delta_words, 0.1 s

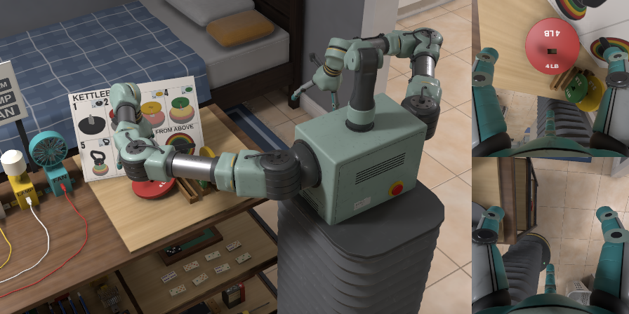R 230 1152 1638, -19 93 32, 98 16 11, 142, tips 0 -84 146, 72 42 146, -73 42 146. L -332 1220 1452, 12 99 5, 9 -6 99, 142, tips 0 91 142, 78 -45 142, -77 -45 142. Base. Camera 2202, -3 65 76, 100 4 0

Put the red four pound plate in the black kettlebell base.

R right 0 close 1t500499500m500500500 L right 0 tipaway 2 cw 12t500499499i500500500m499499500 B500500500
